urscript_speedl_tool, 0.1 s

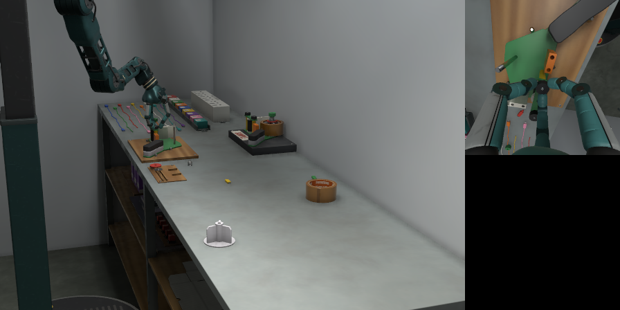R -308 631 2680, 0 100 0, -100 0 1, 22, tips 0 -19 153, 16 9 153, -17 10 153. Base. Camera 1526, 0 27 96, 100 0 0

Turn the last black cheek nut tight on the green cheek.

speedl(in_tool([0.003, -0.003, 0.007, -0.01, 0.03, 0.97]), a=5)
rq_move(246)
set_thumb([0.000, 0.078, -0.030])
set_index([-0.094, -0.052, -0.038])
set_middle([0.099, -0.050, -0.037])
set_base([0.000, 0.000, 0.00])
